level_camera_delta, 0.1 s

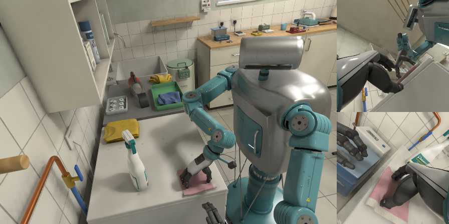R 47 689 539, -1 100 0, -99 0 -17, 74, tips 15 3 124, 21 91 125, 5 92 125. L 70 704 416, -30 17 94, 3 98 -17, 52, tips 15 -13 124, 21 -80 126, 4 -81 125. Base. Camera 1555, -6 53 84, 99 10 0

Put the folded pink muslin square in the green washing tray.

R503502484500500501499t501501501i500500500m499499501 L500500500500500500499t500500500i500500500 B500500500
